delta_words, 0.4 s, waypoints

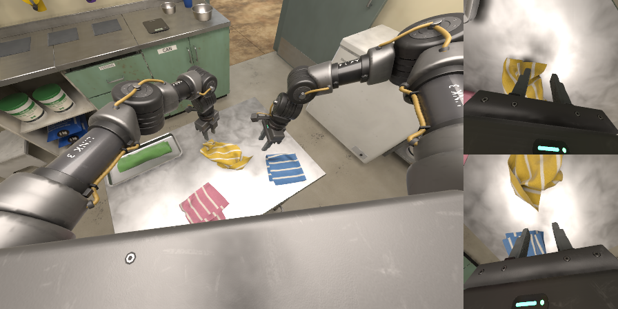R 138 579 389, -21 98 -2, -15 -1 99, 45. L -102 636 477, 0 100 -2, 58 2 82, 40. Base. Head -7 60. Camera 1535, 1 87 50, 100 -1 0

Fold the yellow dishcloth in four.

R right 0 L down 11 away 1 tipaway 1 ccw 28 B500500500
